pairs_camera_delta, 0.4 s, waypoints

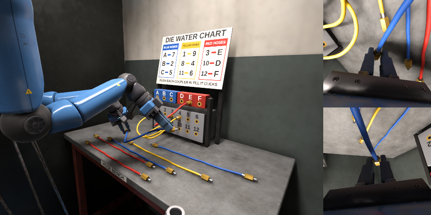R 27 72 660, 69 72 9, 9 -21 97, 18. L -186 117 913, 22 76 61, -89 42 -20, 18. Base. Camera 384, 1 -97 -22

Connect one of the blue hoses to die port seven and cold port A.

R: position x=-50 y=-72 z=+124 rotation rx=+0.5 ry=-22.0 rz=-5.1 grip=-18 | L: position x=+26 y=-17 z=+72 rotation rx=+1.4 ry=+22.6 rz=-11.9 grip=-18 | base forward=+0 left=+0 turn_left=+0.0
